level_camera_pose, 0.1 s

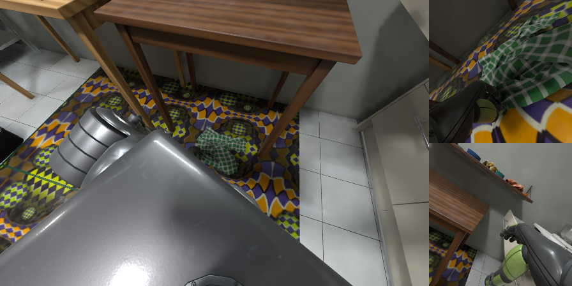R 392 83 152, 6 91 42, 34 -41 84, 90, tips 15 -6 124, 21 99 125, 4 99 125, -13 100 122, -28 98 106. L -122 944 395, -1 100 -1, -34 -1 -94, 0, tips 21 -53 121, 20 -67 124, 3 -47 124, -13 -54 121, -27 -57 109. Base. Head 40 62. Camera 958, 0 88 47, 100 0 0
R598521288506591542534459584090t500500500i500500500m500500500r500500500l500500500 L470736349499600499466499406000t500500500i500500500m500500500r500500500l500500500 B500500500 E500500

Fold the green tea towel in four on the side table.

R598521288506591542534459585091t501499500r500499500l500501500 L470736349499600499466498406000t498479488i500514496m501506496
